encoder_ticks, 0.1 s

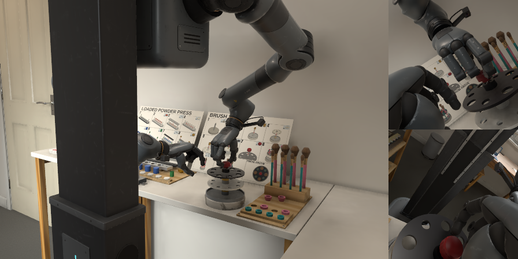R joints 64 23 -90 77 109 -76 -114, 408 -7 935, 0 1 -100, -99 15 1, 21, tips 17 21 107, 26 72 109, 6 44 75, -13 40 66. L joints 2 48 -79 97 -83 -56 133, 348 75 926, 55 -21 -81, -80 14 -58, 21, tips 17 -21 123, 26 -72 124, 6 -44 75, -13 -40 67. Torso joints 886. Base. Camera -528 -605 1250, 77 61 -17, 62 -78 1
2773,2310,1020,2922,3285,1188,755,21,17,21,107,26,72,109,6,44,75,-13,40,66,2067,2593,1154,3147,1104,1416,3557,21,17,-21,123,26,-72,124,6,-44,75,-13,-40,67,886,0,0,2048

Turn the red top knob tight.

2810,2229,970,2879,3237,1083,567,20,17,21,108,26,71,109,6,43,74,-13,40,66,2068,2592,1154,3146,1103,1416,3556,21,17,-20,123,26,-73,124,6,-44,74,-13,-40,67,886,0,0,2048
